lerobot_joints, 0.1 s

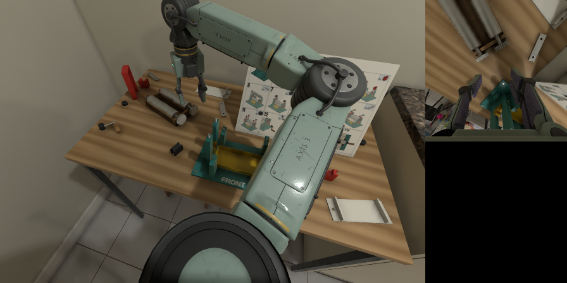R joints 40 104 -79 96 -75 100 37, 726 86 949, -1 -1 -100, 37 -93 0, 57. Torso joints 618. Base. Head 2 52. Camera 231 2 1340, 62 2 -79, 3 -100 0
{"j1.pos": 39.9, "j2.pos": 103.9, "j3.pos": -79.2, "j4.pos": 95.9, "j5.pos": -74.5, "j6.pos": 99.8, "j7.pos": 36.7, "grip.pos": 47, "t1.pos": 617.6, "forward.pos": 0.0, "left.pos": 0.0, "turn_left.pos": 0.0, "pan.pos": 1.6, "tilt.pos": 52.0}

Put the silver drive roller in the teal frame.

{"j1.pos": 32.1, "j2.pos": 103.6, "j3.pos": -80.9, "j4.pos": 89.3, "j5.pos": -76.6, "j6.pos": 99.5, "j7.pos": 28.4, "grip.pos": 47, "t1.pos": 617.6, "forward.pos": 0.0, "left.pos": 0.0, "turn_left.pos": 0.0, "pan.pos": 1.5, "tilt.pos": 52.0}
